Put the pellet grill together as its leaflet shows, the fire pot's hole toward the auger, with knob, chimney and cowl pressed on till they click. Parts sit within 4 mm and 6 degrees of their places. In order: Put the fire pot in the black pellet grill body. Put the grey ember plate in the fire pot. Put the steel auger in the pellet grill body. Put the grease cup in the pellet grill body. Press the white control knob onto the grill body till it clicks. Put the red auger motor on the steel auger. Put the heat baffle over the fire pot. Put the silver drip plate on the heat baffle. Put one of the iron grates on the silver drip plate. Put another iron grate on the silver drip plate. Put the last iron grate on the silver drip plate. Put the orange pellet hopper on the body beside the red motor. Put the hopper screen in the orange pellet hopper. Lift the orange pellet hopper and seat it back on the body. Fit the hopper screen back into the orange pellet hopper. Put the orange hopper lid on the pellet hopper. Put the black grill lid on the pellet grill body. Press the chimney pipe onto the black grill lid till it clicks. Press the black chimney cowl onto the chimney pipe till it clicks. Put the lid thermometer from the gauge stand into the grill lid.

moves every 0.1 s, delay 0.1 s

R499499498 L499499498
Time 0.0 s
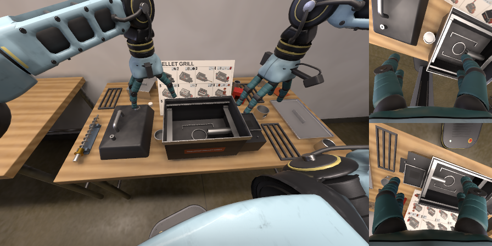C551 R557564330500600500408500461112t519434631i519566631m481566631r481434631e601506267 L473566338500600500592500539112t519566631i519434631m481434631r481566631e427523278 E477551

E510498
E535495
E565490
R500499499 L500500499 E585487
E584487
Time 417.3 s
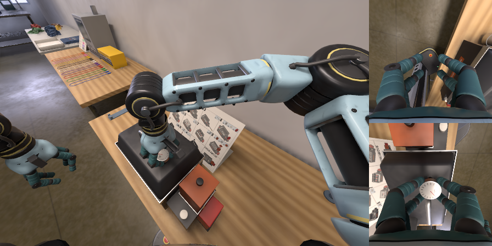C547 R481588304499600501429500430021t519482631i519519630m481519630r481481631e558527303 L401597296500600500552500585027t518522631i519478631m481478631r481522631e372559227 E500547

Ri502481493m502481492r502519493
Ri502481493m502481492r502519493
Ri502481493m502481492r502518493
Ri502481493m502481492r502518493
Ri502481492m502481492r502518493
Ri502481492m502481492r502519493
R502498499i502481493m502481492r502519493
R502496499i502481493m502481492r502519493
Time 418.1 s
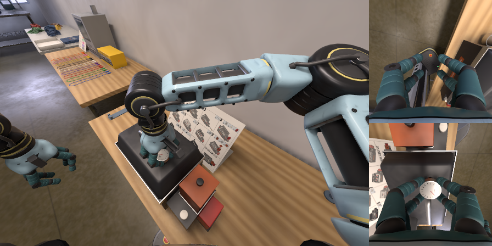C547 R481588303499600501429500430021t519482631i519519630m481519630r481481630e558527303 L401597296500600500552500585027t518522631i519478631m481478631r481522631e372559227 E500547

R501493499i502481493m502481492r502519493
R501492499i502481493m502481492r502518493
R501492499i502481492m502481492r502518493
Ri502481493m502481493r502519493
Ri502481493m502481492r502519493
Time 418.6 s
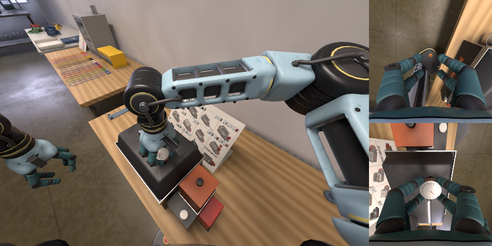C547 R481585303499600501429500430021t519482631i519519630m481519630r481481630e558526302 L401597296500600500552500585027t518522631i519478631m481478631r481522631e372559227 E500547

Ri502481493m502481492r502519493
Ri502481493m502481492r502518493
Ri502481493m502481492r502518493
Ri502481493m502481492r502518493
Ri502481493m502481492r502519493
Ri502481493m502481492r502519493
Ri502481493m502481492r502519493
Ri502481493m502481492r502518493
Ri502481493m502481492r502518493
R501501499i502481493m502481492r502519493
R501502499i502481493m502481492r502519493
R501504499i502481493m502481492r502519493
R501506499i502481493m502481492r502519493
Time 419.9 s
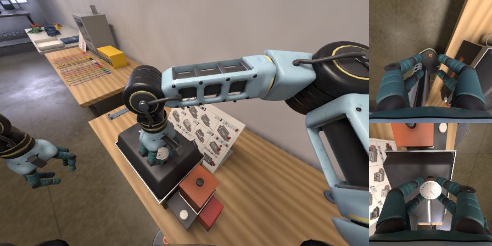C547 R481586303499600501429500430021t519482631i519519630m481519630r481481630e558526302 L401597296500600500552500585027t518522631i519478631m481478631r481522631e372559227 E500547

R501507499i502481493m502481492r502519493
R501507499i502481493m502481492r502519493
R501507499i502481493m502481492r502519493
R501507499i502481493m502481492r502519493
R501499499i502480492m502479491r502520492
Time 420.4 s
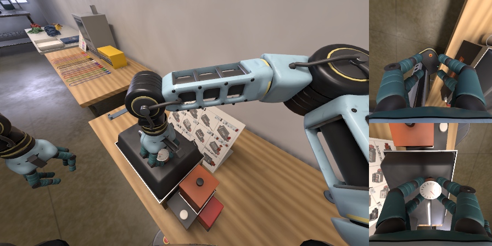C547 R481588303499600501429500430021t519482631i519519630m481519630r481481630e558527303 L401597296500600500552500585027t518522631i519478631m481478631r481522631e372559227 E500547

R501499499t498514495i502479491m502478491r502521491
Ri502479491m502478491r502521491
Ri502479492m502478491r502521492
Rt499514495i502479492m502478491r502521492
Ri502479492m502478491r502521492
Ri502479492m502478491r502521492
Rt499510496i502484494m502483493r502515494
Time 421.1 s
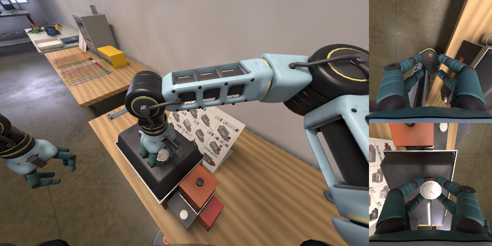C547 R481588303499600501429500430021t519482631i519519631m481520630r481481630e558527303 L401597296500600500552500585027t518522631i519478631m481478631r481522631e372559227 E500547

R501498499t499510497i502485495m502484494r502515495
R501496499i503485495m502484494r503515495
R501494499i503485495m502484494r503515495
R502492498i503485494m503484494r503515494
R502492498i503485494m503484494r503515494
R502493499i503485494m503484494r503515494
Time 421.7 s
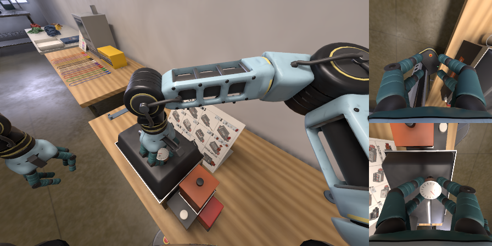C547 R481586303499600501429500430021t519482631i519519630m481520630r481481630e558526302 L401597296500600500552500585027t518522631i519478631m481478631r481522631e372559227 E500547

R501496499i503485495m503484494r503515495
Ri503485495m503484494r503515495
Ri503485495m503484494r503515495
R501499499i503485495m503484494r503515495
Ri503485495m503484494r503515495
Ri503485495m503484494r503515495
Ri503485495m503484494r503515495
Ri503485495m503484494r503515495
Ri503485495m503484494r503515495
Ri503485495m503484494r503515495
R501501499501501501500i503485495m503484494r503515495
R501502499i503485495m503484494r503515495
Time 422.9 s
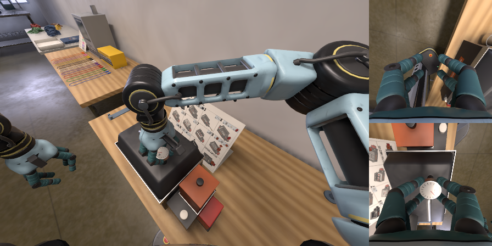C547 R481585303499600501429500430021t519482631i519519631m481520630r481481630e558526302 L401597296500600500552500585027t518522631i519478631m481478631r481522631e372559227 E500547

R501504499i503485494m503484494r503515494
R501505499i503485494m503484494r503515494
R501506499i503485495m503484494r503515495
R501507498i503485495m503484494r503515495
R501507498i503485495m503484494r503515495
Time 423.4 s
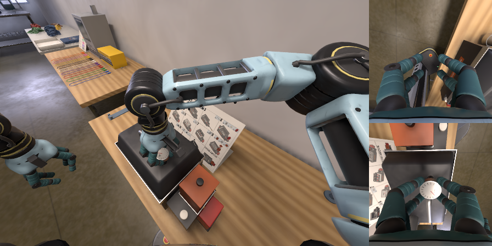C547 R481587303499600502428500430021t519482631i519519631m481520630r481481630e558527302 L401597296500600500552500585027t518522631i519478631m481478631r481522631e372559227 E500547

R501507498i503485495m503484494r503515495
R501507499i503485495m503484494r503515495
R502508499t498511496i503484494m503483493r503517494
R502509498t498513495i503481493m503481492r503519493
R502508498t499514494i503479491m503478490r503521491
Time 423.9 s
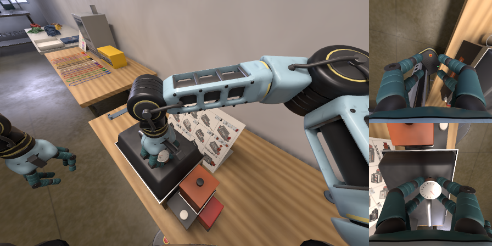C547 R481590303498600502428500430021t519482631i519519631m481520630r481481630e558528303 L401597296500600500552500585027t518522631i519478631m481478631r481522631e372559227 E500547

R502508498t499515494i503478491m503477490r503522491
R501507498i503478491m503477490r503522491
R501506498i503478491m503477490r503522491
Ri503478491m503477490r503522491
Ri503478491m503477490r503522491
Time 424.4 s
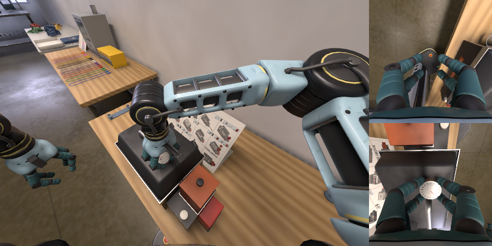C547 R481593303498600502428500430021t519482631i519519631m481519630r481481630e558529303 L401597296500600500552500585027t518522631i519478631m481478631r481522631e372559227 E500547

R502500498i503478491m503477490r503522491
Ri503478491m503477490r503522491
Ri503478491m503477490r503522491
Rt499512496i502481493m502480492r502519493
Rt499505498i501492497m501492497r501508497
Rt500499500i500501500m500501500r500499500
Rt500497500i500503500m500503500r500497500
Rt500496500i500504500m500504500r500496500
Rt500493500i500507500m500507500r500493500
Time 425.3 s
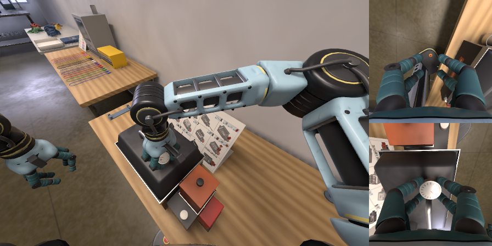C547 R481593303498600502428500430026t519479631i519521631m481522631r481478631e558529303 L401597296500600500552500585027t518522631i519478631m481478631r481522631e372559227 E500547

Rt500493500m500507500r500493500
Rt500496500m500504500
Rm500501500r500499500
R501499499
R501497499
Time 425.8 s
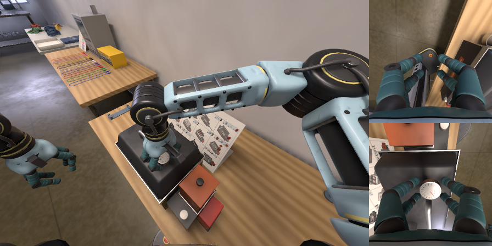C547 R481593303499600502428500430039t519473631i519528631m481528631r481471631e558529303 L401597296500600500552500585027t518522631i519478631m481478631r481522631e372559227 E500547

R501491498
R502483498
R509473496
R518467494
R533468490
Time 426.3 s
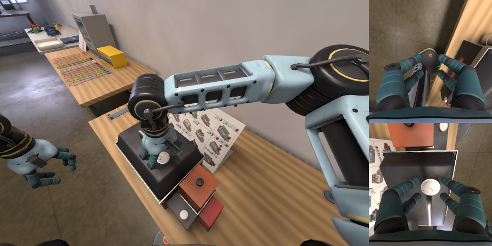C547 R483586303498600502428500430039t519473631i519528631m481528631r481472631e561526302 L401597296500600500552500585027t518522631i519478631m481478631r481522631e372559227 E500547

R548473486
R561480482
R569487480
R566492480
R558495482
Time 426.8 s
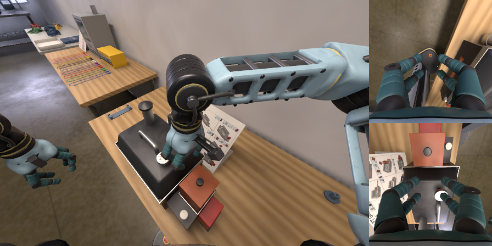C547 R503578297497600502428500430039t519473631i519528631m481528631r481472631e581524296 L401597296500600500552500585027t518522631i519478631m481478631r481522631e372559227 E500547

R543497486
R528498491
hold
R507500497
hold
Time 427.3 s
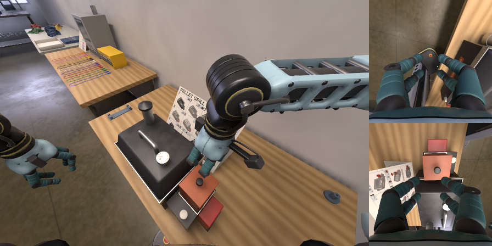C547 R514578294498600502428500430039t519473631i519528631m481528631r481472631e591526292 L401597296500600500552500585027t518522631i519478631m481478631r481522631e371559227 E500547

hold
hold
hold
hold
hold
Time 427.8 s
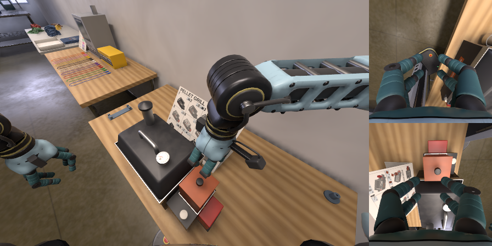C547 R514578294499600502428500430039t519473631i519528631m481528631r481472631e592526292 L401597296500600500552500585027t518522631i519478631m481478631r481522631e371559227 E500547

hold
hold
hold
hold
hold
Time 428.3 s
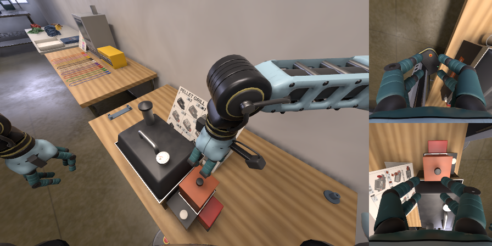C547 R514578294499600502428500430039t519473631i519528631m481528631r481472631e592526292 L401597296500600500552500585027t518522631i519478631m481478631r481522631e371559227 E500547

done
